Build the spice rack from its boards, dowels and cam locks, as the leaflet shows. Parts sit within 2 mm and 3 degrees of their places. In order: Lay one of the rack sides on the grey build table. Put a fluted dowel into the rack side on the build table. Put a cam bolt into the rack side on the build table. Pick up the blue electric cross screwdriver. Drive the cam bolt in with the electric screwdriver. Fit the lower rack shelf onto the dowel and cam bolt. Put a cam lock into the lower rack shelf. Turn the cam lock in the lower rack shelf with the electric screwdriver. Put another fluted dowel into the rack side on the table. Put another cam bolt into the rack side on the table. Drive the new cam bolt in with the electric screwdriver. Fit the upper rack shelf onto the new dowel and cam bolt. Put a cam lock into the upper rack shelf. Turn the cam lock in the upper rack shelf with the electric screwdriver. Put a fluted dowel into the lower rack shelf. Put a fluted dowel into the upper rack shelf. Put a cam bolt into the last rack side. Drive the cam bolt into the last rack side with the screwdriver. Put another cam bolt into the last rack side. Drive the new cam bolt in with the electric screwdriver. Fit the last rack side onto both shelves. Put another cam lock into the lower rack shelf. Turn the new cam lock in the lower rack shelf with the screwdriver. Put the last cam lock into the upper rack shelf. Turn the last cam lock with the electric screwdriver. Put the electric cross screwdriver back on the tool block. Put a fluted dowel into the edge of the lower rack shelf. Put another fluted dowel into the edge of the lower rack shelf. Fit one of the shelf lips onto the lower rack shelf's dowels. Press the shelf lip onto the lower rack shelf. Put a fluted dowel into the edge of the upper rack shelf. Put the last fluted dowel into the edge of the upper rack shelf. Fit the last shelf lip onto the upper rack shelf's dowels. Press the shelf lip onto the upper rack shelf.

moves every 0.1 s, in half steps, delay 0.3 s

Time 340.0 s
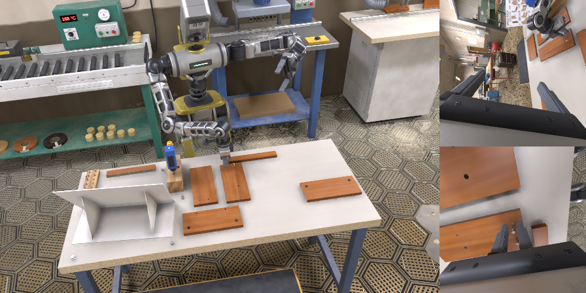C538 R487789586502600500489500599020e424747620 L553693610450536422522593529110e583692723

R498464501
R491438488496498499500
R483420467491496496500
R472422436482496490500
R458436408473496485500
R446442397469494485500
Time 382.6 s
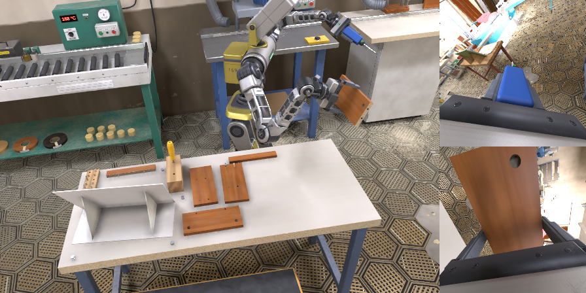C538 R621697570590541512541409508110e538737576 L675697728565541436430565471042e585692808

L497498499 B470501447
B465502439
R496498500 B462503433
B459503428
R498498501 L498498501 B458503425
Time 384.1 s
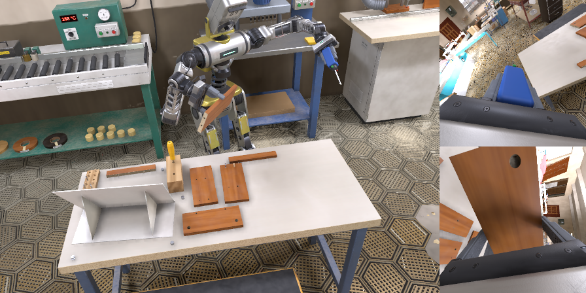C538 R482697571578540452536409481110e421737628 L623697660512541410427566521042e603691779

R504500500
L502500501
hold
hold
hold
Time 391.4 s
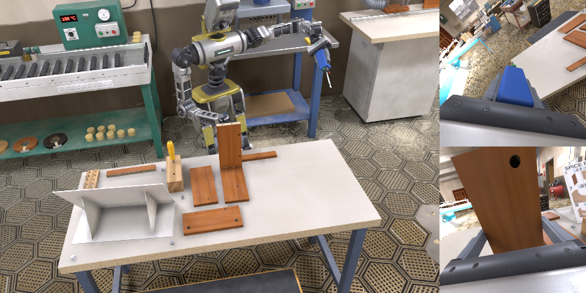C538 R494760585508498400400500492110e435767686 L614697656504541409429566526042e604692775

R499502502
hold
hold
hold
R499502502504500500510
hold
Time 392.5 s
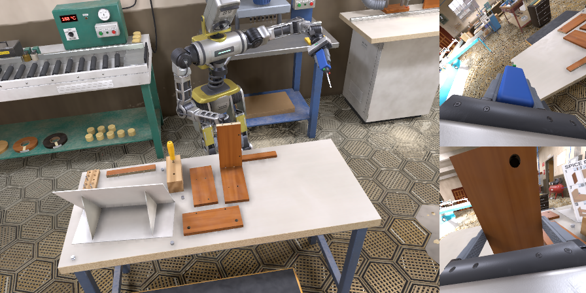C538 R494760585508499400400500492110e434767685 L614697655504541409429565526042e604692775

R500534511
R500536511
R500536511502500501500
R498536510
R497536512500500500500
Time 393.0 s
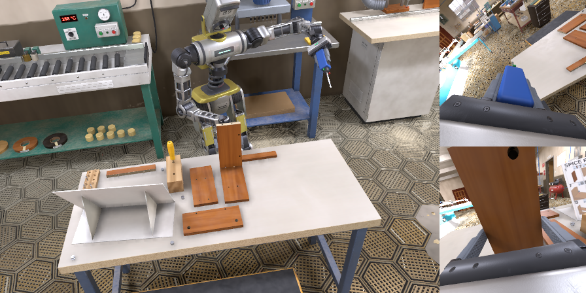C538 R494763586508499400400500492110e434767686 L614697655504541409429566526042e604692775

R498536516
R497528533
R496520552
R495508559
R497500550
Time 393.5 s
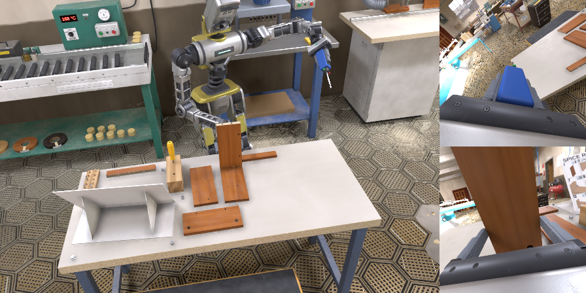C538 R494770589508498400400500492110e433767687 L614697655504541409429565526042e604692775

R497500529
R499500508
hold
hold
hold
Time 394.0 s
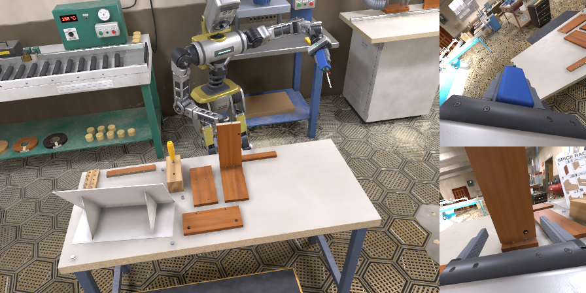C538 R493772601508499400400500492110e429767696 L614697655504541409429565526042e604692775

R501474503491496507460
R502446505481492516460
R504422506470488525460e463494478
R506406507464486530460e456492469
R508400506461486532460e458492465
R511398505460488533460e461490462
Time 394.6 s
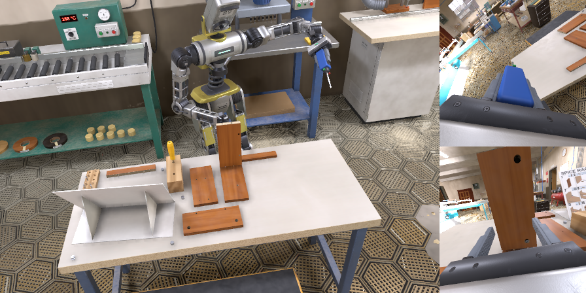C538 R493764602513490401401490488070e427766696 L614697655504541409429565526042e604692775

R510398502458490533500
R511402500457492532500
R512406498457494532500
R514412497458498534500
R515418495458500534500
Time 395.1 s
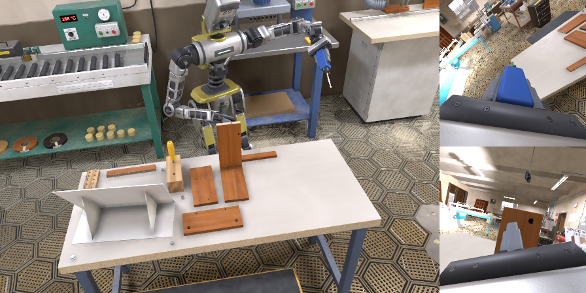C538 R496736603532461414411455488000e416764686 L614697655504541409429565526042e604691775

R516422493458500534500
R516430492460504535500
R517434490461506536500
R519442491461506536500
R519450491461508536500
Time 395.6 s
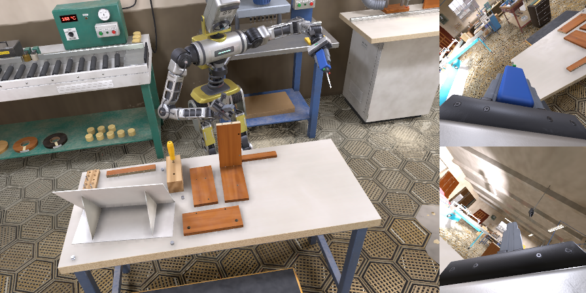C538 R500713601549443434432428512000e411759672 L614697655504541409429565526042e604692775

R517458490463508537500
R517462490464508539500
R520470489464510539500
R519476491466510540500
R517482490466508540500
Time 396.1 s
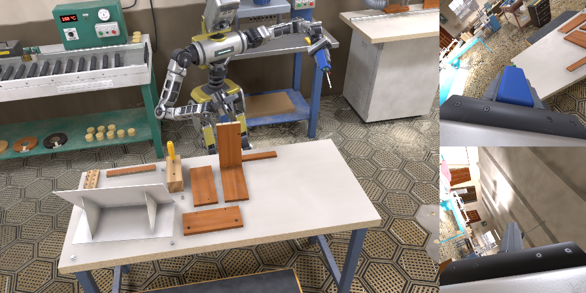C538 R506699599566442451462419544000e409753659 L614697655504541409429565526042e604692775

R516488492465506542500
R516494492467506543500
R516498493469504544500
R516502493469502544500
R513504495467500543500
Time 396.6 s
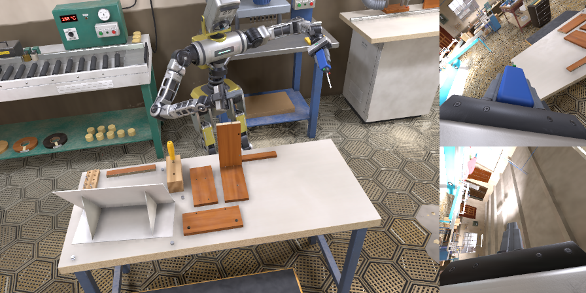C538 R511693596583458463497431572000e406744648 L614697655504541409429566526042e604692775

R510508496470498542500e466396458
R507510494473498539500
R502508496483498525500
hold
hold
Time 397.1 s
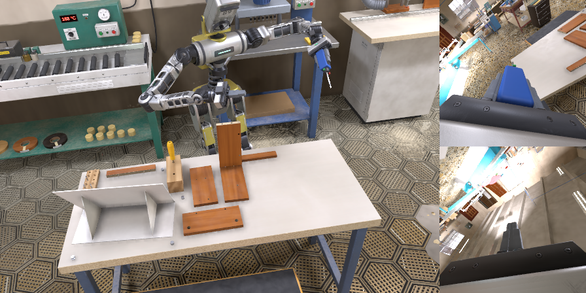C538 R515694594594484471521460589000e398722636 L614697655504541409429565526042e604692775

hold
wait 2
R503506499492498514500e502490496
R503510497482496527500
R503512497479494530500
R503514497480492533500
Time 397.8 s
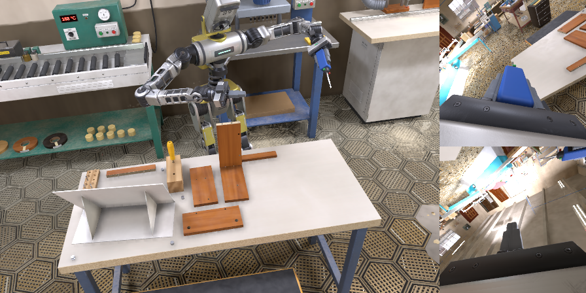C538 R515695594595490472523466591000e395713634 L614697655504541409429565526042e604692775

R501518498478490537500
R499522497476486542500
R497524497475482544500
R495526496475480544500
R494528498477480545500
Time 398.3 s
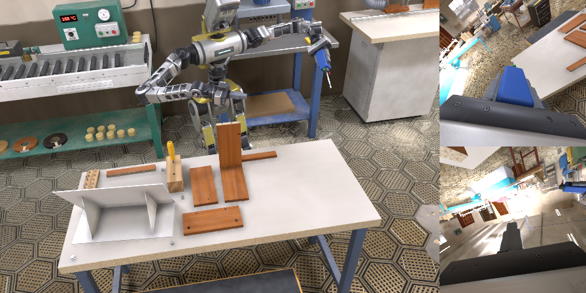C538 R516699593597514478523491597000e398708631 L614697655504541409429565526042e604691775

R490526498479478545500
R486528497480476544500
R484528498482474544500
R482528497484472545500
R480528496486472544500
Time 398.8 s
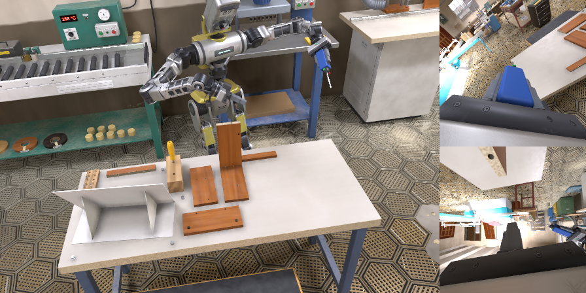C538 R514706592586550489501519598000e405704626 L614697655504541409429565526042e604691775

R476528495486472544500
R472526495488472545500e538466486
R468524493491470544500
R464522492491470544500
R461520490491472544500e535468493
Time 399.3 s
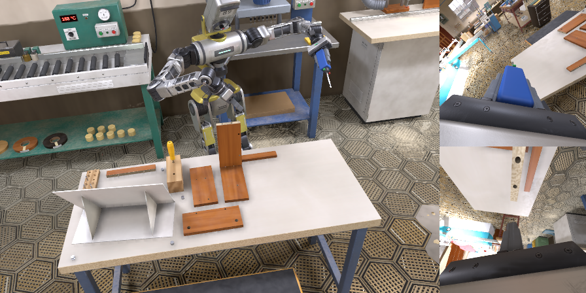C538 R509714591559580499465527590000e416698621 L614697655504541409429565526042e604691775

R456518486492474546500e535466495
R454516485492474546500
R457514484493476543500
R473508491496486526500
hold
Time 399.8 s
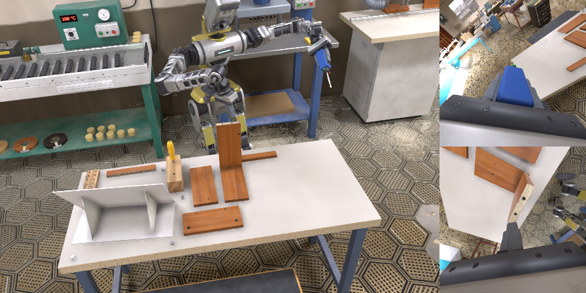C538 R498720588520598502433512573000e426689618 L614697655504541409429566526042e604691775

R498500499
hold
R500500500
hold
hold
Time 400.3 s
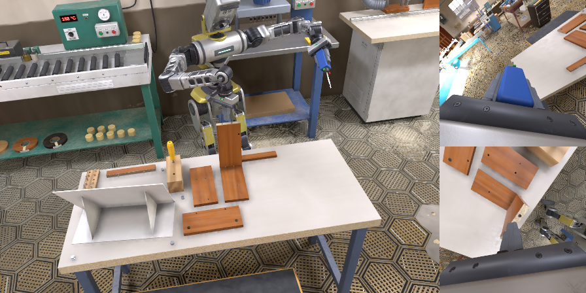C538 R492722586499600500424499565000e431686618 L614697655504541409429565526042e604691775

hold
hold
hold
R500502500
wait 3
R499516508
R498532514
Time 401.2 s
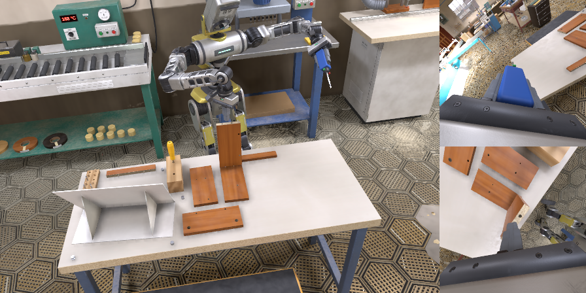C538 R493722586500600500424500565000e431687618 L614697655504541409429565526042e604691775

R498534510
R500528504
R500524500
R500528500500498500500
R500536500
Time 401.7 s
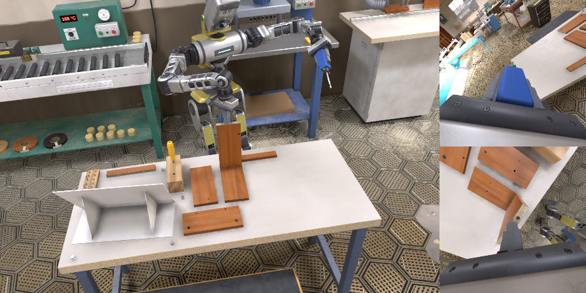C538 R492728588500600500424500565000e429689618 L614697655504541409429565526042e604691775

R500542500
hold
R498536499
hold
hold
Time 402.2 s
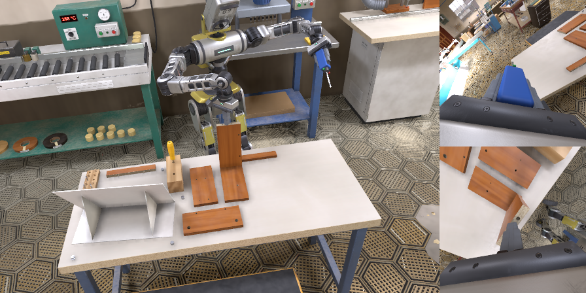C538 R493729588501600499423501564000e428691618 L614697656504541409429566526042e604691775

R500546500
R500554500
R498552499
hold
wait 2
R501540498
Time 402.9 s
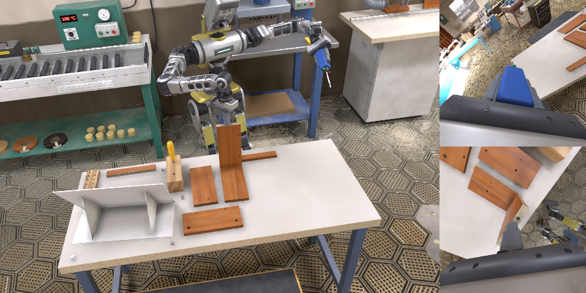C538 R492730588501600498423502564000e428691618 L614697656504541409429566526042e604691775

R501530498
R500518500
R500510500
R500508500
hold
hold
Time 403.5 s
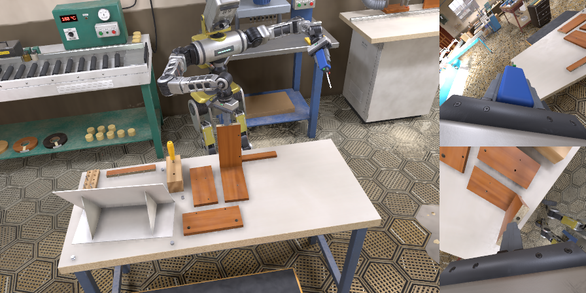C538 R492730588500600499423501564000e428691618 L614697656504541409429566526042e604691775

hold
R500492500
R500476500
R501464498
R500464500e504478502
R500478500
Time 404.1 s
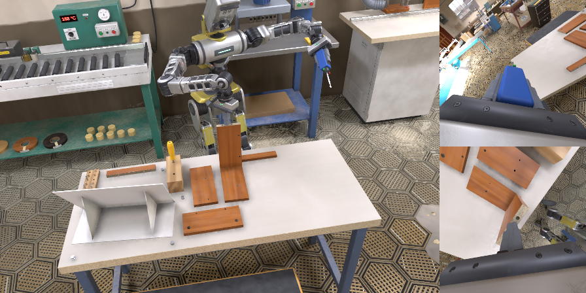C538 R492729588500600500423500564000e429691618 L614697655504541409429566526042e604691775

hold
hold
hold
B501500500
B510500500
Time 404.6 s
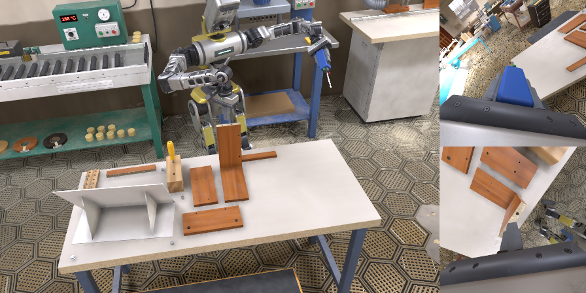C538 R492723588500600500423500564000e430687618 L614697655504541409429565526042e604692775

B525500500
R502504496 B539500500
B545500500
B542500500
B531500500
B514500500
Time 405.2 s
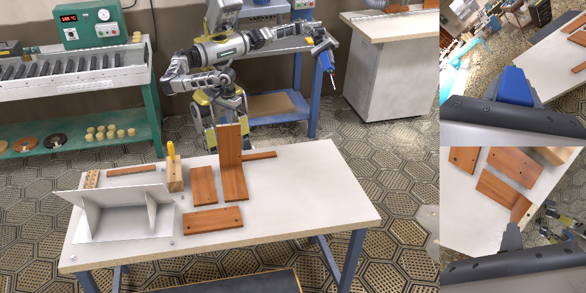C538 R497723580500600499423500564000e434687609 L619697647504541409429566526042e608692766

hold
hold
hold
hold
hold
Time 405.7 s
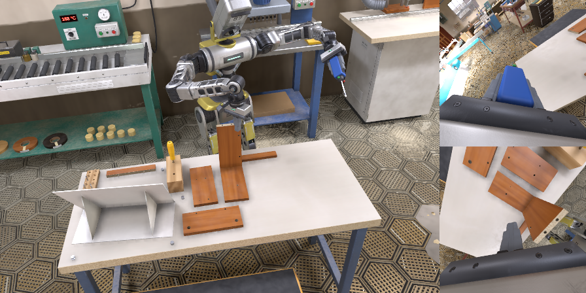C538 R504723567500600500423500564000e441687597 L626697634504541409429565526042e615692754

hold
R490514492497522497524
R481532479493544495500
R476538475493552495500
R475536477493554495500
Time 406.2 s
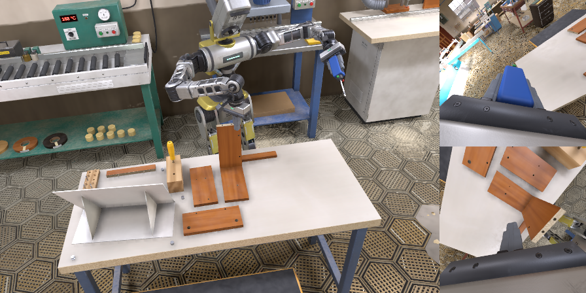C538 R503723568500600500423500564000e440687598 L625697635504541409429565526042e615692755

R475534477493554495500
R474532479495554496500
R474532479495554496500
R472532478494554498500
R472530480496556498500e486504503
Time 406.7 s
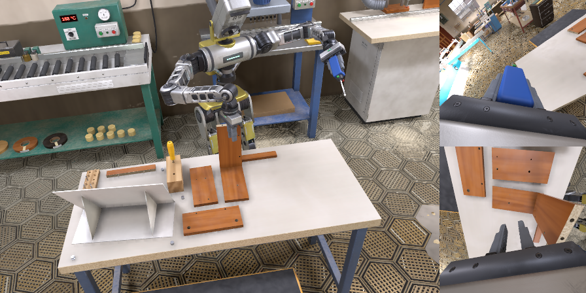C538 R497732562503600493462508592024e433692599 L625697635504541409429565526042e615692755

R471528481496556498500
R473526482496554498500
R473526482496554498500
R471528481496556500500
R470526483497556501500
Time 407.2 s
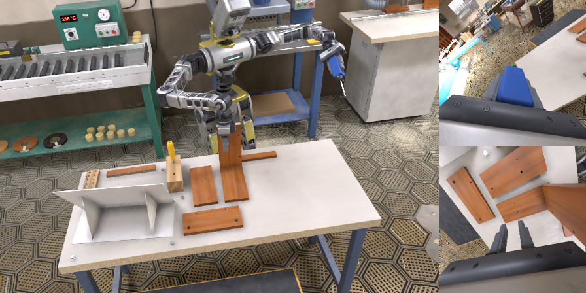C538 R490741556500599488514512598024e429695600 L625697635504541409429565526042e615692755

R469526485497554501500
R469526487496554500500
R469524487493556501500
R469524487495556502500
R469524487495554502500e499506502
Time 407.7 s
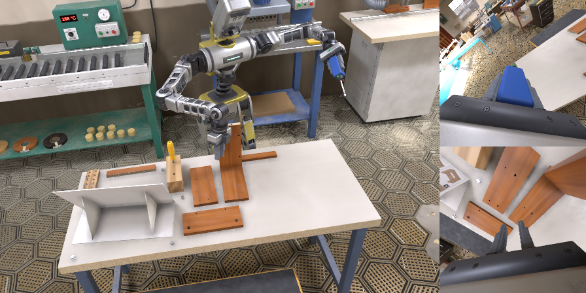C538 R481748551493599487562515577024e427698600 L625697635504541409429565526042e615692754

R468526489493554501500e497500501
R468526489492554503500e499506502
R468524489492554503500e502512501
R467524491492554503500e502512501
R466526493492554503500e498512504
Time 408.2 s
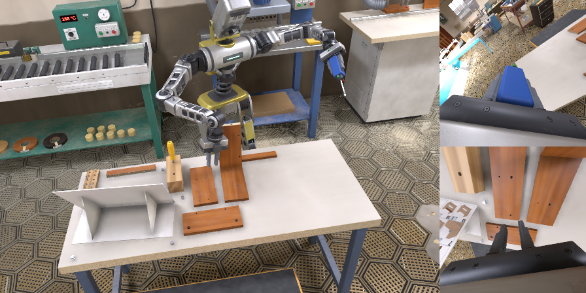C538 R473756547484598487592519533024e426700601 L625697635504541409429566526042e615692755

R467526491490554502500e502510501
R467526491488554502500
R468526493488554502500
R466524493488554502500
R466526493488554504500
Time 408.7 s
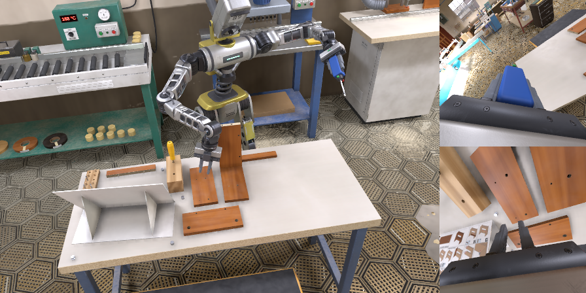C538 R464762545476597490596523486024e427704601 L625697635504541409429565526042e615692755

R468526493488554504500
R467526495488554502500
R467526495487554501500
R467528495486552503500
R468528493486552503500e504506502
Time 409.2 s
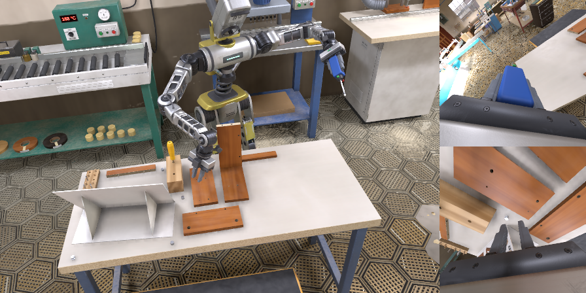C538 R455769543469595494575521437024e427708602 L625697635504541409429565526042e615692755

R470526494485554500500
R469526496485552500500
R469528496485552500500
R474524496485548500500
R484514498491528501500
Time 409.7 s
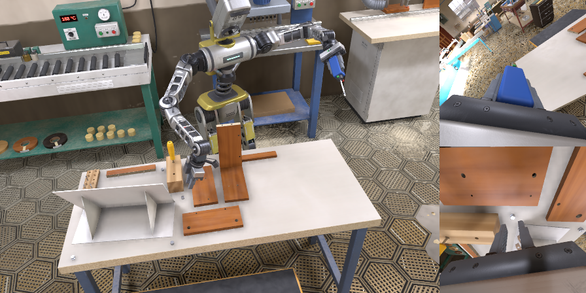C538 R446777541465594499533511406024e428711602 L625697635504541409429565526042e615692755

hold
R500500500500502500500
R500500500500500500500
hold
hold
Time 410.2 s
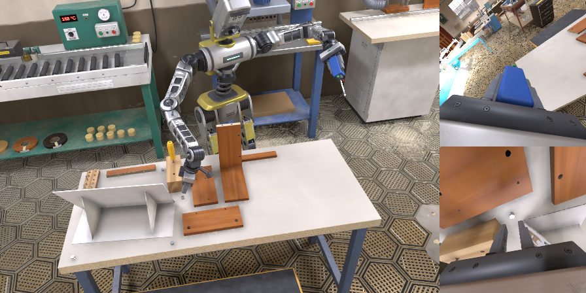C538 R440782540466594502495500400024e429713603 L625697635504541409429565526042e615692755

hold
hold
hold
R497498501
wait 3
R490520502500508500500
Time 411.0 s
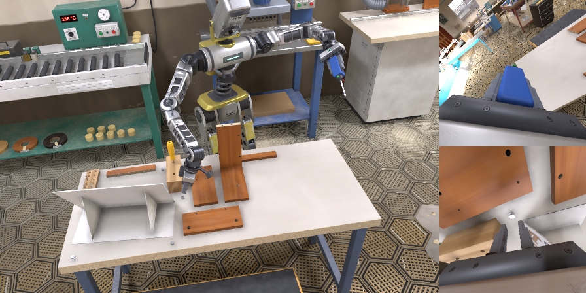C538 R440782540465594502495500400024e429713603 L625697635504541409429565526042e615692755

R481540503500516500500
R481544503500516500500
R486538503498510499500
R488532502
R491522501500502500500
R496510500
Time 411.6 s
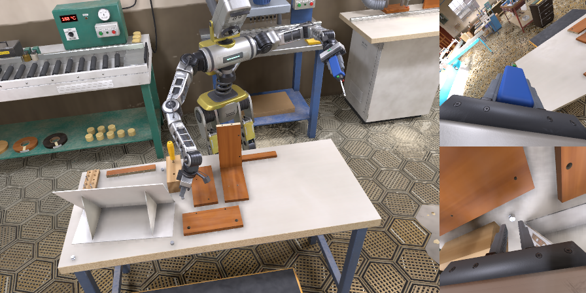C538 R437788541466594505488500401024e431716603 L625697635504541409429565526042e615692755

hold
R500500500
hold
R500500500500500500476
hold
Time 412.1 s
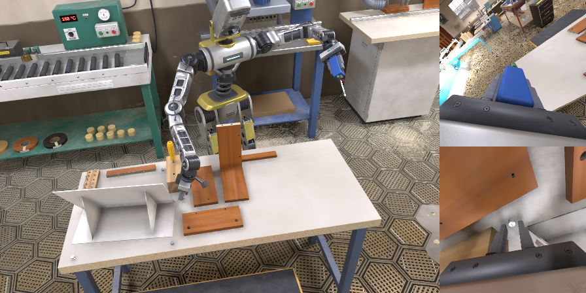C538 R435794541466594506484500401024e433718603 L625697635504541409429565526042e615692755

hold
hold
R500496500
R500476500
R498454499499498497500
R495442496493498484500
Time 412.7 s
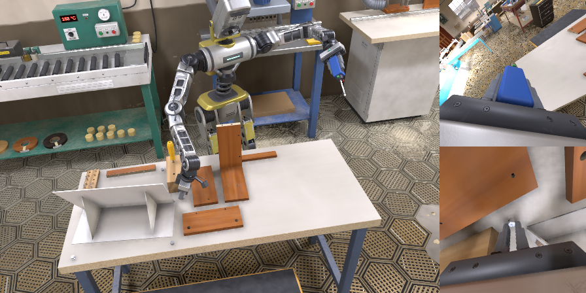C538 R435794541466594506484500401012e433719603 L625697635504541409429565526042e615692755

R493438491484496470500e412460520
R485438485477500462500e401460535
R476440486472506458500
R466434484467512458500
R459426485467518460500
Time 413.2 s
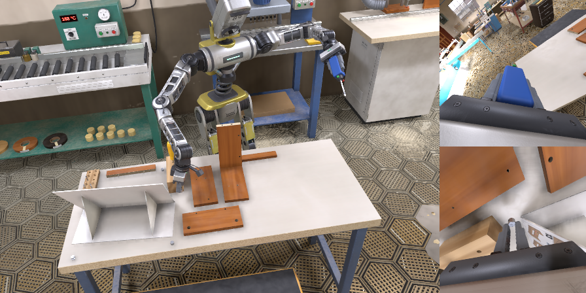C538 R434780540480598497486494401012e420712606 L625697635504541409429565526042e615692755

R453422487465522464500
R450422490464524466500
R450424495464526466500
R452426500465528468500
R456428506465526468500
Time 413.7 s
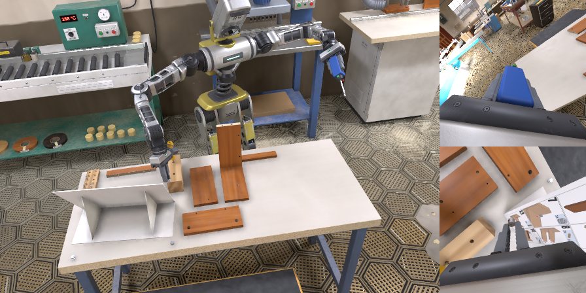C538 R423760536513593465465471411012e395702621 L625697635504541409429565526042e615692755

R463430511464526468500
R469434518462526467500
R476442521463522470500
R486460518472516478500e489476543
R497478514482510486500e495480528
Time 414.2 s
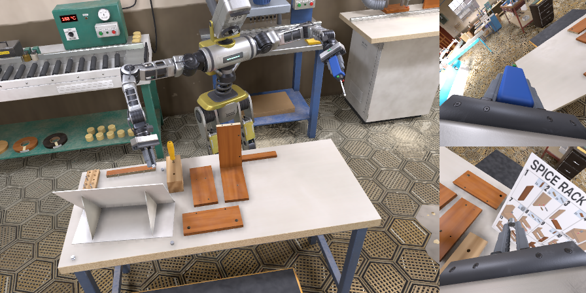C538 R411740537525568431433461437012e381686641 L625697635504541409429565526042e615692755

R502484512487504488500e503472514
R503486514489502489500e514454503
R501480518484508487500e517442501
R506476526477510482500e513452510
R516474541469512476500e503476519
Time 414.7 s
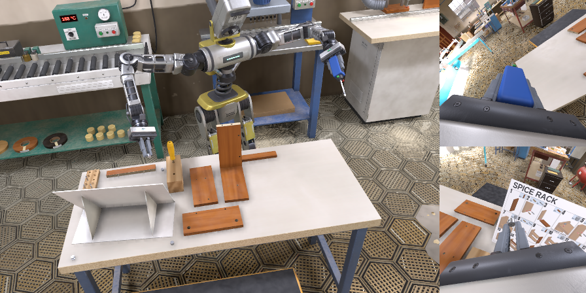C538 R409731542526548416420462453012e379677652 L625697635504541409429566526042e615692755

R528478557463510470500
R546488573461508469500
R565500583463504470500
R580516585470500473500
R586528579478496476500
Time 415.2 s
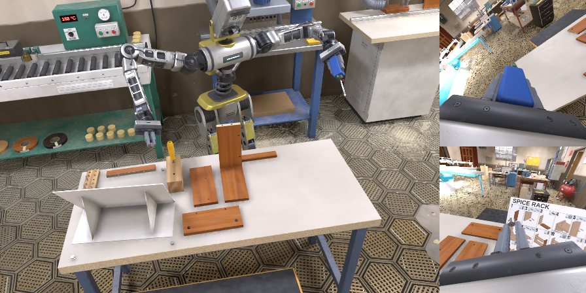C538 R412726551525522406410470469012e381667655 L625697635504541409429565526042e615691755

R589540573484494481500
R591548568489492485500
R593554564494492489500
R592560560499494491500
R589566556504496491500
